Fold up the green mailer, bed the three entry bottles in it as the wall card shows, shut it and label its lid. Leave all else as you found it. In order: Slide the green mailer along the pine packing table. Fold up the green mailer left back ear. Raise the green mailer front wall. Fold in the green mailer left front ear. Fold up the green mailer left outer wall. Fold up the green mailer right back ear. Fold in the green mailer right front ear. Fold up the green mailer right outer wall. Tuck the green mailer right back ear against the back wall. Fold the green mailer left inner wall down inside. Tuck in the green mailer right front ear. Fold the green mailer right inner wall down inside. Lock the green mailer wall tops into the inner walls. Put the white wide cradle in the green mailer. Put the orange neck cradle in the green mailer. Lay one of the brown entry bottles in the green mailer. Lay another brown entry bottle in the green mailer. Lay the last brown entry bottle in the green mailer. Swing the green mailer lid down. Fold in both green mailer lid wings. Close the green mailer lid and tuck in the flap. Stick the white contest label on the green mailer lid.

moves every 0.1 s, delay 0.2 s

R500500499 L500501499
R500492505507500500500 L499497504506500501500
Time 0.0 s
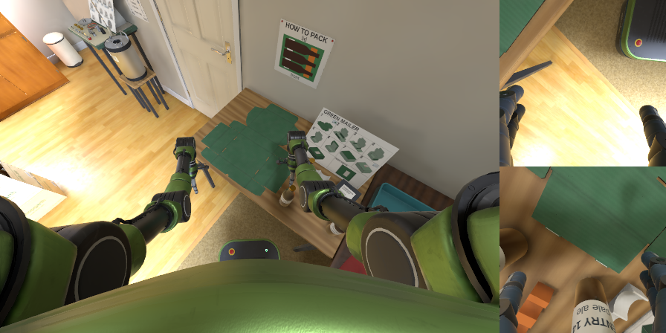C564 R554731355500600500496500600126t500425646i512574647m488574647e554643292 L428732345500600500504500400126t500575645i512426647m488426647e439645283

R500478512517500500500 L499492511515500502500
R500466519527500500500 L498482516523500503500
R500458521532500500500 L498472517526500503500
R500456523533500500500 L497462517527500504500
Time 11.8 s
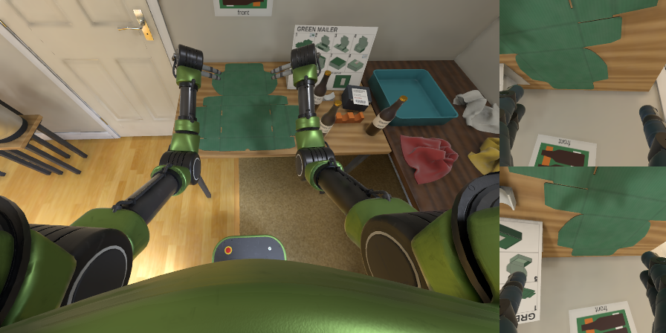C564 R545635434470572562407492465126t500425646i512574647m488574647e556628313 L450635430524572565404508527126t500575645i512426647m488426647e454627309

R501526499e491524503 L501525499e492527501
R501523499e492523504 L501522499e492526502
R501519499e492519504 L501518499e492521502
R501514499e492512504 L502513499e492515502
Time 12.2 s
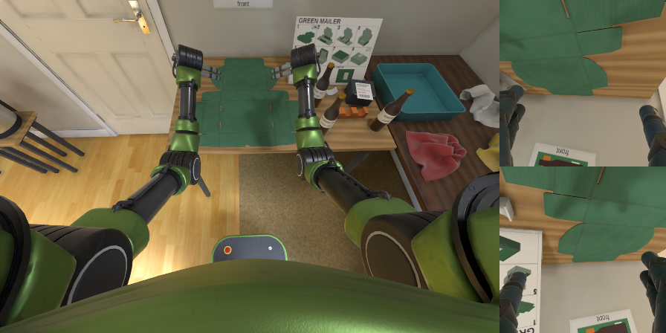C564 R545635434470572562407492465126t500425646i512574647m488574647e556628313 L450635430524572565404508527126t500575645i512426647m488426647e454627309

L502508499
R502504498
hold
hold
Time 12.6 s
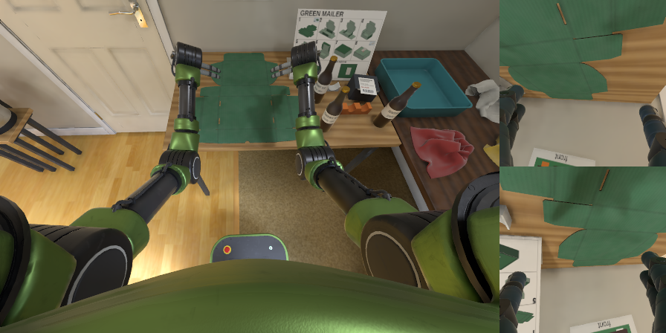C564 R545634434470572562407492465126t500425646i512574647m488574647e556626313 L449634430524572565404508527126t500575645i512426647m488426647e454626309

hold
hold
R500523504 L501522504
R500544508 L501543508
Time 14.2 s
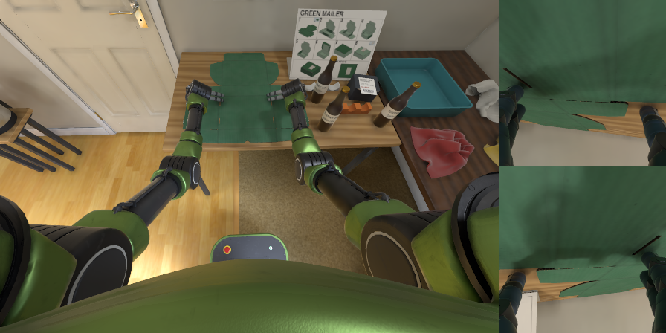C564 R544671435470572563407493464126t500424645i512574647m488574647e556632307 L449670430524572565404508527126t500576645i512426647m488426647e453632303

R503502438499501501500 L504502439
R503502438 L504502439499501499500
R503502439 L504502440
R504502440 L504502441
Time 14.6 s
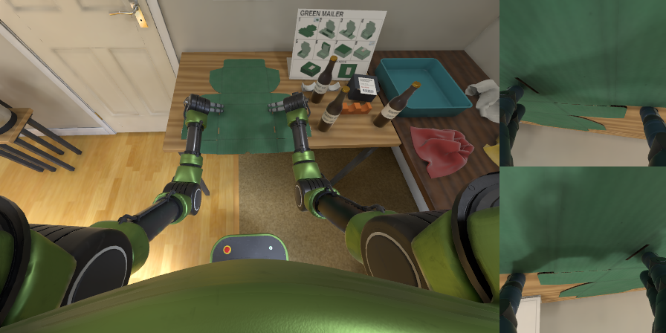C564 R545670415471572563407492465126t500424645i512574647m488574647e557644289 L450671411524572565404507527126t500576645i512426647m488426647e453644285

R503502447t500501501 L503502448t500499501
R503502457 L503502458
R502502473 L502502474499500500500
R501501487 L502500487t500498500
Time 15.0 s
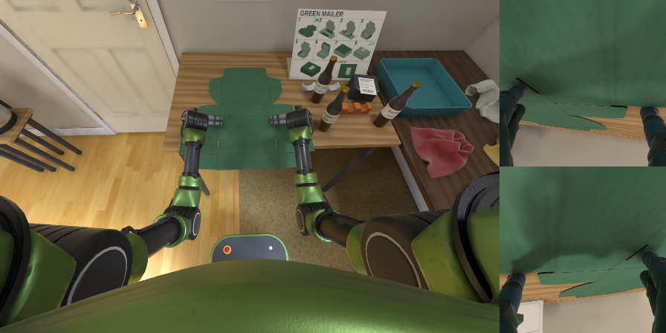C564 R546670398471572563407493465126t500424646i512574647m488574647e558651274 L451670395525572565404508528126t500576646i512426647m488426647e453650270

R501493498t500502500 L502492497
R501483503 L502482502
R501474505 L502474505
R501472504t500499500 L501472505t500501500
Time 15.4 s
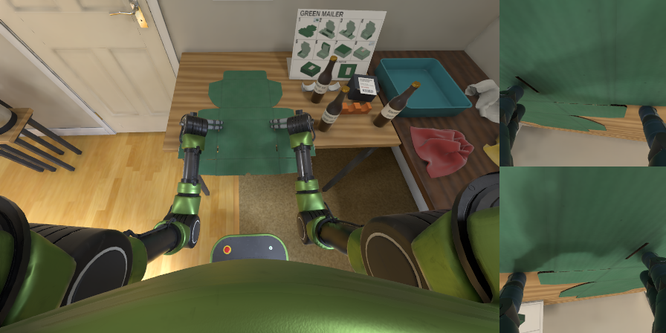C564 R546669395471573562407492465126t500426646i512574647m488574647e559651271 L451668392525572564404508528126t500574646i512426647m488426647e453651268

R501480503 L501480503
R501490501
hold
hold
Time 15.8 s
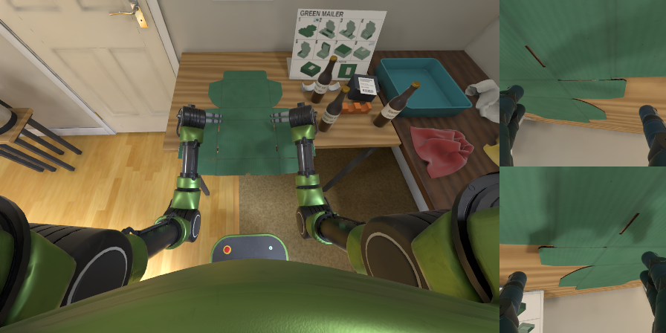C564 R546661396471573562407492465126t500425646i512574647m488574647e558650275 L451661393525573564404508528126t500575646i512426647m488426647e453650272

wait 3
R502501500 L502500499
R503501500 L503500499
hold
L503500500
hold
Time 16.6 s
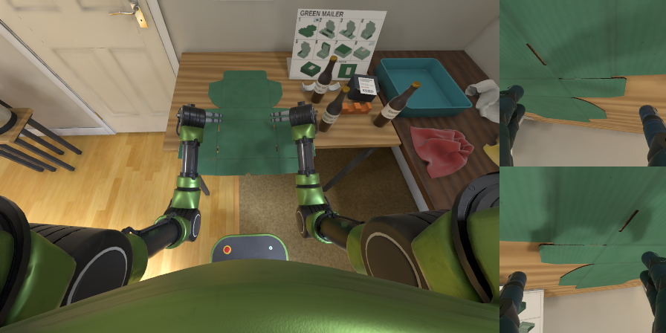C564 R546661397471573562407492465126t500425646i512574647m488574647e558650275 L451661393525573564404508528126t500575646i512426647m488426647e453650272

hold
hold
R488489488502502499500 L494497515499501491500
R474479477504504497500 L488494530497501481500
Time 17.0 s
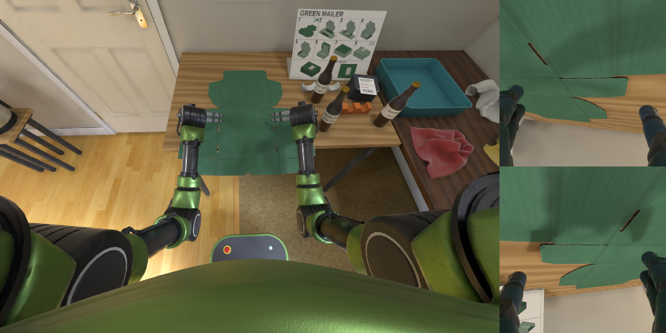C564 R546661397471573562407492465126t500425646i512574647m488574647e558650275 L452661393525573564404508528126t500575646i512426647m488426647e453650272

R462477467505506497500 L483492542496502473500
R458484462505507498500 L483493542495503469500
R459493460504507499500 L485493540495504468500
R460500458503506500500 L488492536495505468500
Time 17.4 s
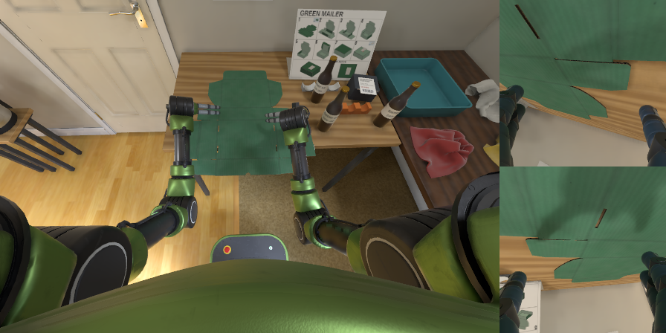C564 R534654386477570568404496472126t500425646i512574647m488574647e556652269 L447659406547565560412538529126t500575646i512426647m488426647e448644284

R462506457502506501500 L490491533495505468500
R462510456502506502500 L492492529495504468500
R463513455502506502500 L493492526495504468500
R463514455502505502500 L494492523495503468500
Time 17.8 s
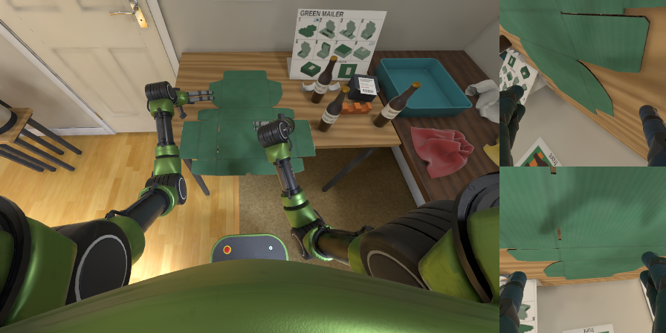C564 R523655374482568571403497478126t500425646i512574647m488574647e555653260 L444656416569548554430565530126t500575646i512426647m488426647e440635298

R464516455502505502500 L496492520495503468500
R464517454502504502500 L498493516495502468500
R464518453502504502500 L499494511495501468500
R466519455502504502500 L500494507495500470500
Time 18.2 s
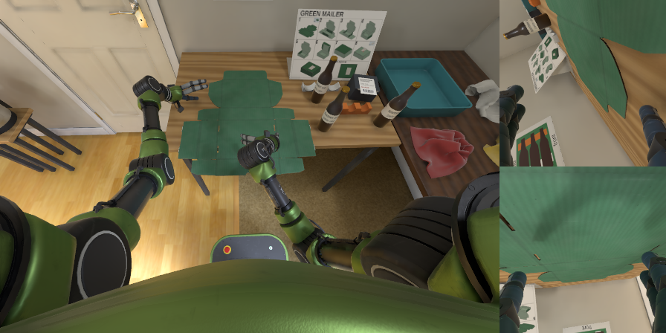C564 R510659359485565574401495484126t500425646i512574647m488574647e556654253 L443653424584522549461588528126t500575646i512426647m488426647e432624308

R476523467501503502500 L500495502496499478500
R488526482
R497526494 L502498497
R501524499
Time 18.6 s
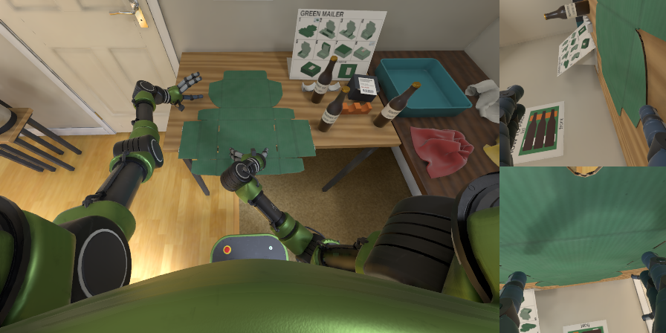C564 R501666347487564576401494488126t500425646i512574647m488574647e559655249 L443651426587500549487596524126t500575646i512426647m488426647e427615315

R501520500
R501517500
R501514500
L504499497
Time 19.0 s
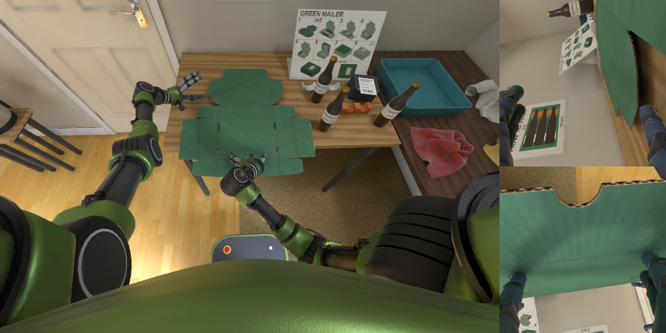C564 R501672347487564576401494488126t500425646i512574647m488574647e559655248 L443651427587500549487596524126t500575646i512426647m488426647e427614315

L514498498
R502502499t500501500 L525498498
L534498498
L538498498
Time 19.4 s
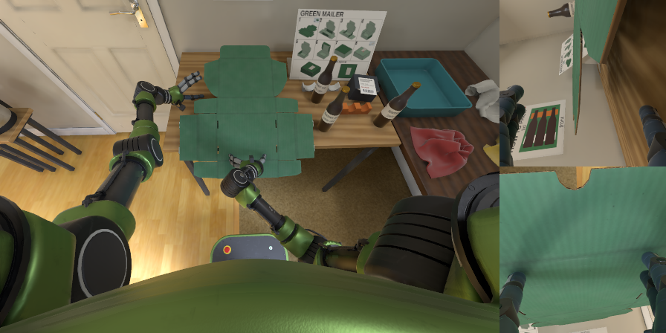C564 R501674347487564576401494488126t500424646i512574647m488574647e560655248 L446651427587500549487596524126t500575646i512426647m488426647e429616314

Rt500501500 L538497499
L536498499
L526498499
hold
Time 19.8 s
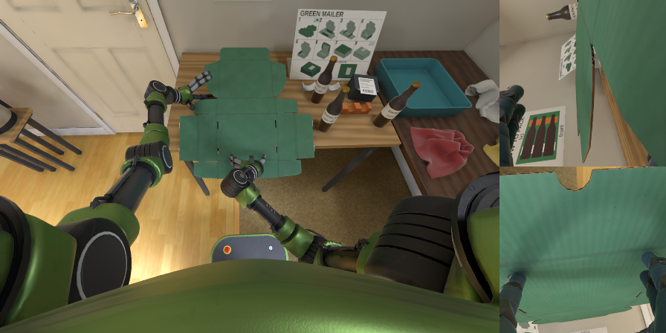C564 R501674347487564576401494488126t500425645i512574647m488574647e560655248 L457650427587500549487596523126t500575646i512426647m488426647e435621312

hold
hold
hold
hold
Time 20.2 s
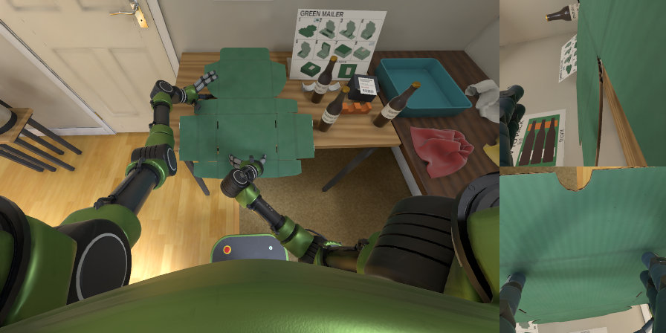C564 R501674347487564576401495488126t500424645i512574647m488574647e560655248 L461650427587500549487596523126t500575646i512426647m488426647e436621312

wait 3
R502490500t500501501
R502479502
R506474515500497501500t500501501
R511478529500495501500
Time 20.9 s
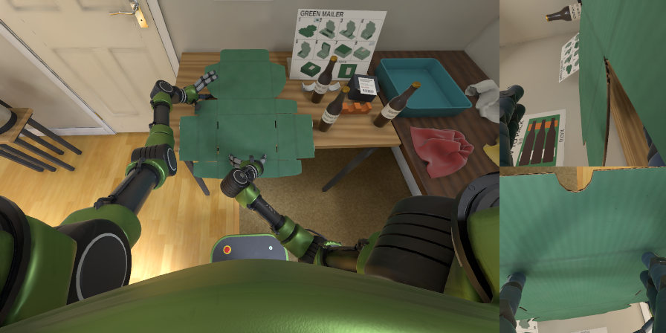C564 R501671347487564576401494488126t500425645i512574647m488574647e559655248 L461650427587500549487596523126t500575645i512426647m488426647e436622312

R517484544500492500500
R520488554500490501500
R522491559500489500500t500499499
R521494558501490500500
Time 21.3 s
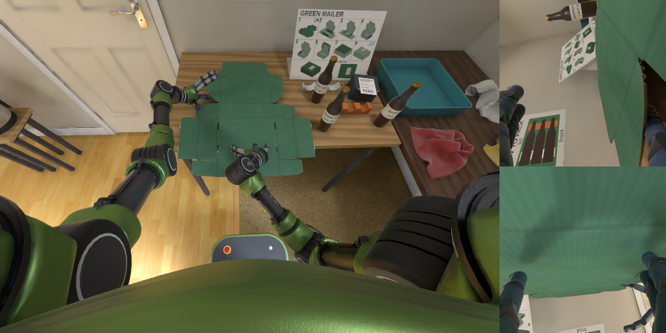C564 R505665359481564574402493480126t500426646i512574647m488574647e556654252 L461650427587500549487596523126t500575645i512426647m488426647e436622312

R516505541501493500500
R509517522
R504528506
R502530501 L501498495502501501500
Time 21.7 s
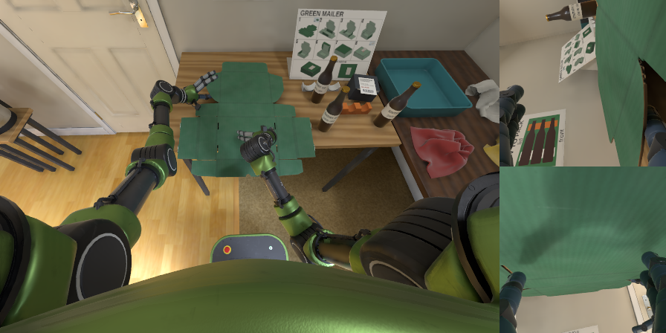C564 R510667374474564572405493471126t500425645i512574647m488574647e554654258 L461650427587500549487596523126t500575645i512426647m488426647e436622311

R501523499 L501493489510506502500
L500488482520511504500
Rt500501501 L500485477528516506500
L499486475531517507500t500497501
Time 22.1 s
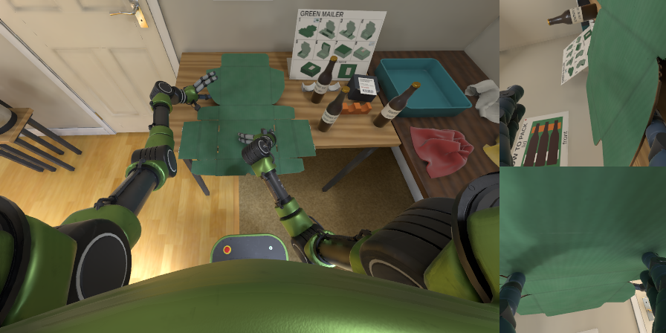C564 R510670376474563574404494471126t500424645i512574647m488574647e555654258 L461649425590497544487594533126t500577645i512426647m488426647e436623311

L497487474532518506500t500496501
L496489473531519505500t500496502
Rt500502501 L493486470529522502500t500496502
L490482466527525500500
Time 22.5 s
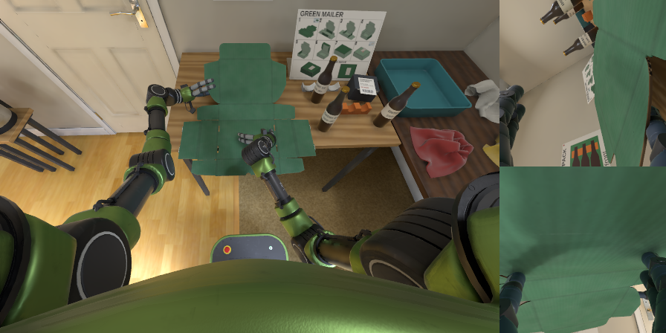C564 R510670376474562574404494471126t500424645i512574647m488574647e555654258 L460644416597491523491575566126t500576645i512426647m488426647e433624309

L488477461523528498500
L487475455520530498500
L488475448516531500500t500496501
Rt500502501 L489478443512529501500
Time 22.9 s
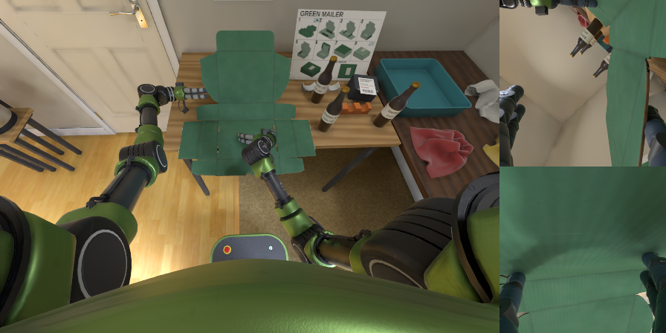C564 R510670376474563574404494471126t500424645i512574646m488574647e555654258 L455637402598488485519552583126t500576645i512426647m488426647e428617314

L493486442507521502500
L497495443t500496502
Rt500503501 L502502444500504501500
L505509444499500502500t500497502
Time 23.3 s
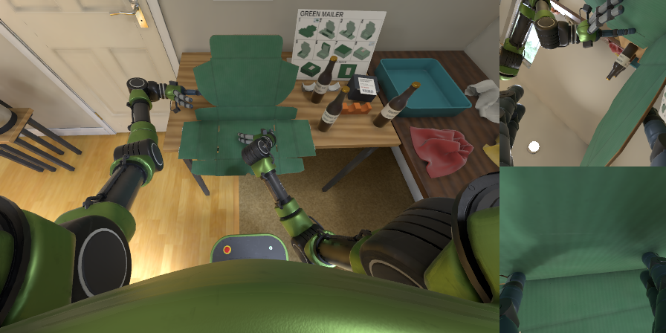C564 R510670376474562574404494471126t500424646i512574646m488574647e555654258 L453632385593493464535545582126t500575645i512426647m488426647e427622309

L506515445499498503500
L508519448498496505500
Rt500503501 L508518457498496506500
L506512473
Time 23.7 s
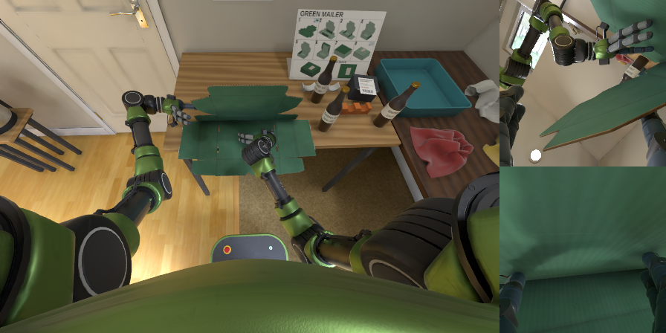C564 R510670376474562574404494471126t500424645i512574646m488574647e555654258 L454636367594496466532547582126t500574646i512426647m488426647e432638292

L502503495499500501500t500499500
Ri500499501 L498492523500503497500
L496484546501505494500
L495481561501505494500t500501499
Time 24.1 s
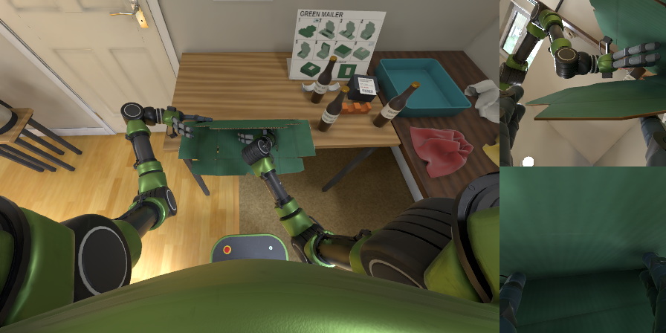C563 R510670376474562574404494471126t500425645i512574646m488574647e555654258 L455638363595498468529549582126t500573647i512426647m488426647e433641288

Rt500503501 L497485565501503495500
L501493565499497497500t500502499
L504501561498491498500
L508509553496485499500
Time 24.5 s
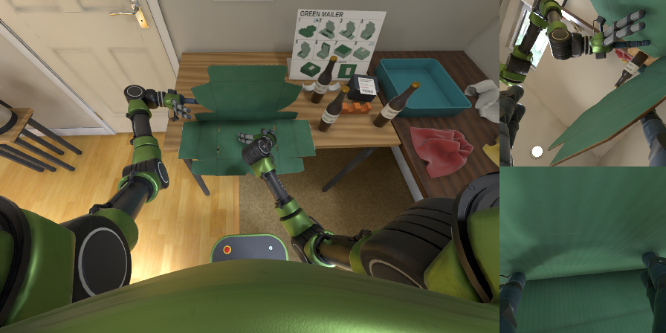C564 R510670376474563574404494471126t500425645i512575647m488574647e555654258 L453632386593491465535546582126t500574645i512426647m488426647e428623308

Ri500498500 L509514544495482500500t500501500
L510516535493480500500
L509514528492481501500
Rt500504502 L509513521491483501500
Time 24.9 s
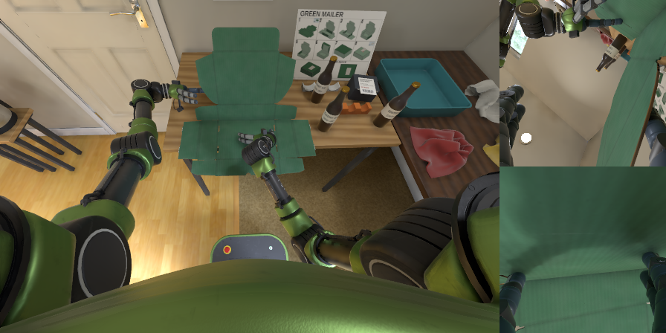C564 R510670376474563574404494471126t500424645i512574646m488574647e555654258 L455636402598488483520550584126t500576645i512426647m488426647e427613317

L508511517491486502500
Ri500498501 L508509514491488502500t500499500
L507508512492489502500
L507508510492490501500
